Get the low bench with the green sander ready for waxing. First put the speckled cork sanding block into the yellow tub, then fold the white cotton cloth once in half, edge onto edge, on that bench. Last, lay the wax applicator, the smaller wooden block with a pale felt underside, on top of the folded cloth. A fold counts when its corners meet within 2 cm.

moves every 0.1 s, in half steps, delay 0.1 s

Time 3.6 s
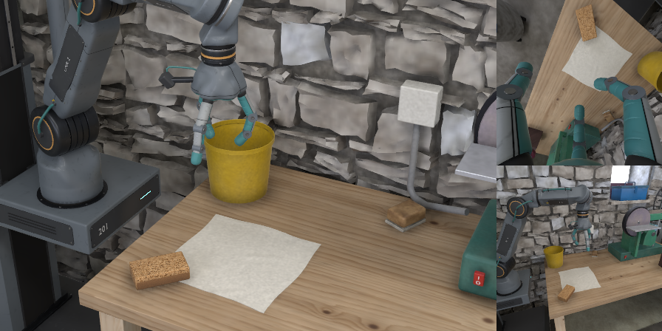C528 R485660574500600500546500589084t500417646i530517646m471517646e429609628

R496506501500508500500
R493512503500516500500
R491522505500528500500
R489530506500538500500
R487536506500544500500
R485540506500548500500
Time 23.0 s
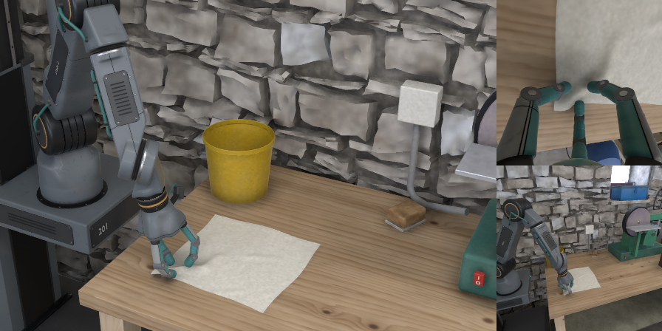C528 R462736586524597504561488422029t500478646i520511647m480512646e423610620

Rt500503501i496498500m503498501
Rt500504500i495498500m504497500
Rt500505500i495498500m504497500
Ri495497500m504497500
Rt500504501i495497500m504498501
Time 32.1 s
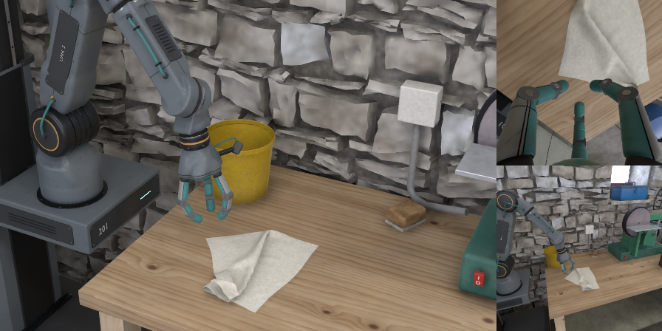C528 R478718609518598489498490401038t500473647i524514647m477514647e421602644

R477500555
hold
hold
hold
hold
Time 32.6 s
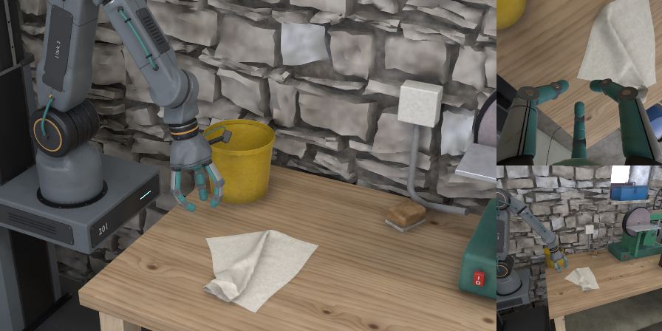C528 R474718618521597488500488401038t500473647i524514647m477514647e415599651

R514514488500502500500
R530530476500504500500
R548552463500506500500
R558566455500506498500
R549574461500506498500
R535574473
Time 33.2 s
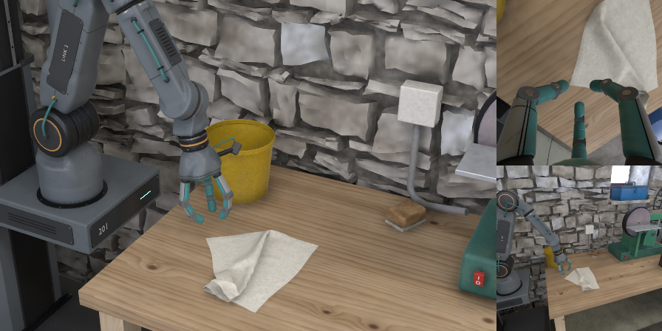C528 R480725613520597488497488401038t500473647i524514647m477514647e424602645

R518562487
R507546495
R500526498
hold
hold
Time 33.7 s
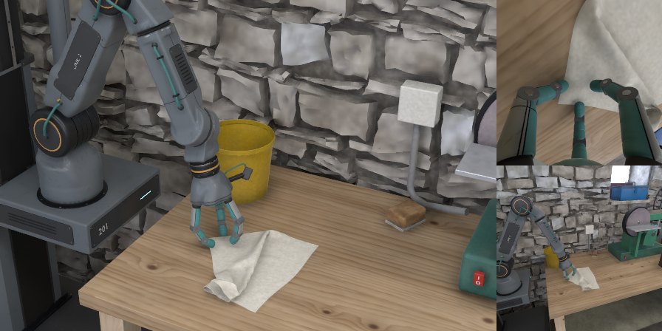C528 R485736610521597487496488401038t500473646i524514647m477514647e436608638

hold
Rt500504500i495497500m503497500
hold
R500504498t500504500m503497500
Rt500504501i495497500m503497501
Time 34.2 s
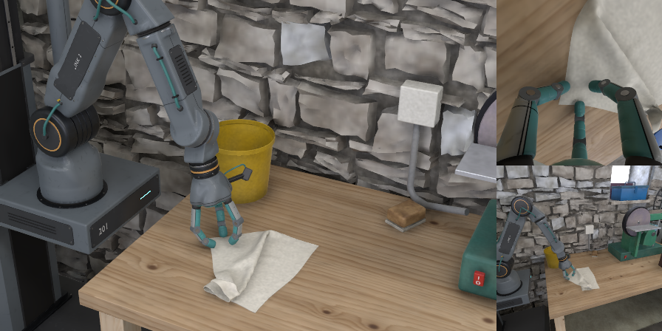C528 R484736610521597488495488401032t500476646i521512647m480512646e436608638

Ri495497500m503498501
Rt500503501i495497500m503498501
Rt500504500i495497499m504497500
Rt500505500i495497500m504497500
Rt500504500i495497500m504497500
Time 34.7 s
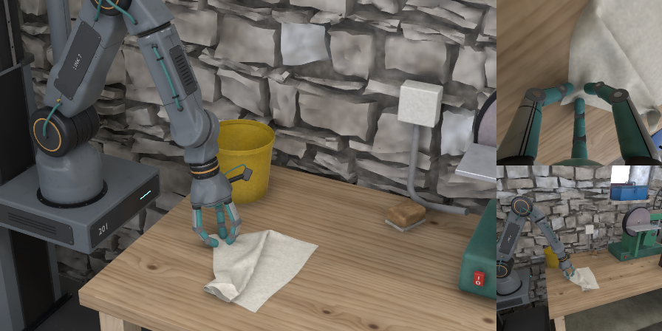C528 R485736610521597488496488401019t500482646i514508647m485509647e436608638

Rt500504500m504497500
Rt500504500i495497499m504497500
Rt500504501i495497500
Rt500503501m503497501
Rt500504501i496497500m503497501
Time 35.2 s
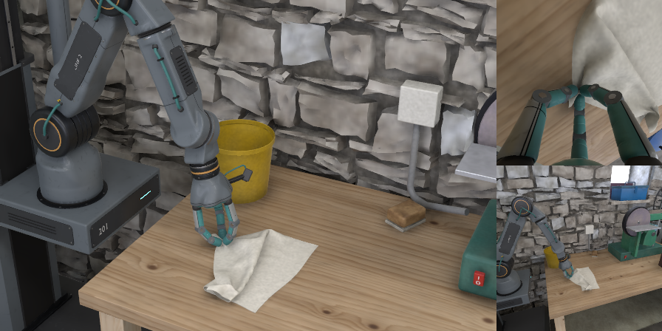C528 R485737610521597487496488401004t500490646i508505647m491506646e436609638

Rt500505500i494497499m504497500
Rt500506499i493496498
Rt500505498i493496496m506496497
Rt500512494i484491490m515491491
Rt500518490i477487484m522487485
Rt500519489i475487482m524486483
hold
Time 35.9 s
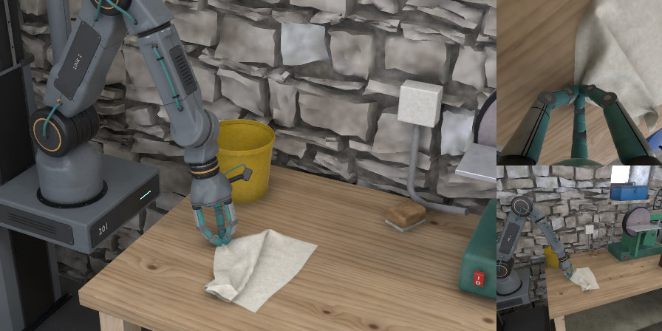C528 R485736610521597487496488401000t500492648i506501648m492505648e436608638

hold
R498494500
R498486500
R498480500
R500476500t500514492i482491488m518489488
R500482500t500510495i487494493m513492493
R500488500
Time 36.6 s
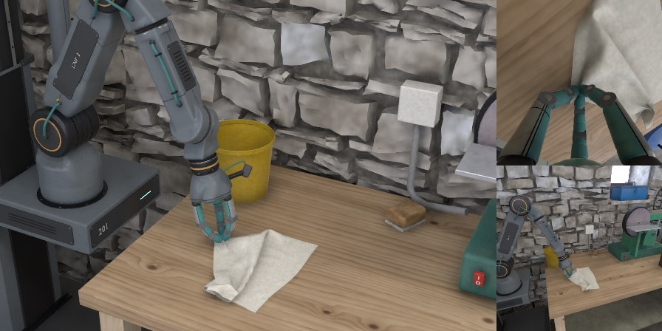C528 R484734610521597487496488401000t500492648i506501648m492505648e434607639

hold
Ri487494492
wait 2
Rt500508495i489496493m511493493
Rt500499497i499501496m502498496
Rt500489499i510508498m492504498
Rt500486500i514510500m488506499
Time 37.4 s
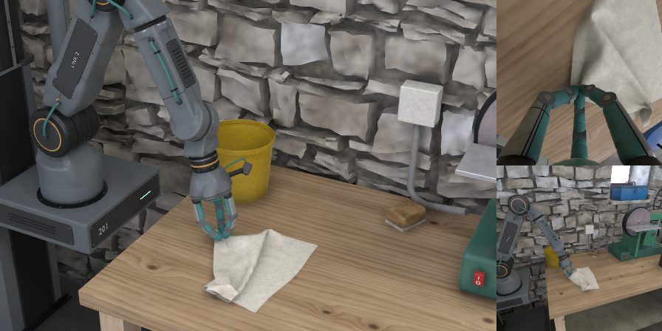C528 R484733610521597487496488401000t500491647i506501647m492505648e433607640

Rt500487500i514510501m487507500
Rt500493500i508505501m492504501
Rt500498500m497502500
hold
hold
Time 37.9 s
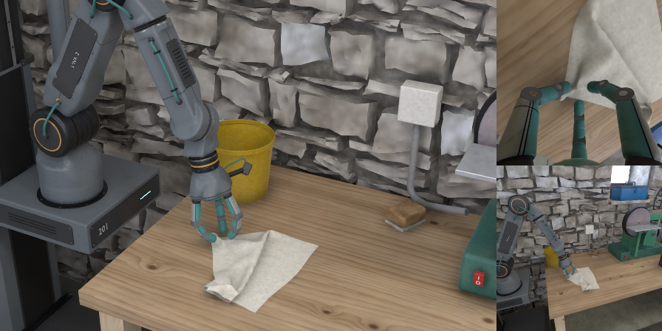C528 R484733610521597487496488401030t500477647i520511647m480512646e433607640

hold
R500490500
R498474500500498502500
R498464500499492504500
R493466503499482506500
R491474505498470510500
R489482506498462512500
